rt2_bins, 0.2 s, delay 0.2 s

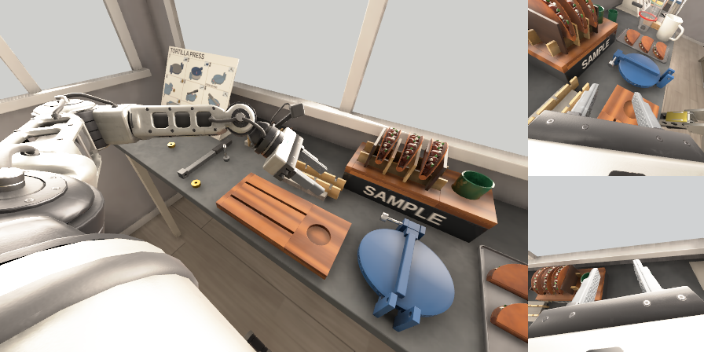R 575 -300 302, 87 16 -47, 19 -98 0, 60. L 423 147 131, 30 -79 -53, -93 -36 0, 60. Base. Head 38 43. Camera 105 51 424, 58 45 -68, 62 -79 0

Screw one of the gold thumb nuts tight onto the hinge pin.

0 128 128 128 128 128 128 116 128 128 128 128 128 128 114 129 128 141 128 128
